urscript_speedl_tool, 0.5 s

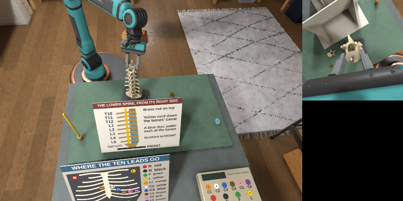R -67 679 632, -8 91 -40, -98 0 19, 40. Base. Camera 989, 3 84 53, 100 -4 0

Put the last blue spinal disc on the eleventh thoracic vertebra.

speedl(in_tool([-0.007, 0.000, -0.008, 0.00, 0.00, 0.00]), a=5)
rq_move(126)
set_base([0.000, 0.000, 0.000])
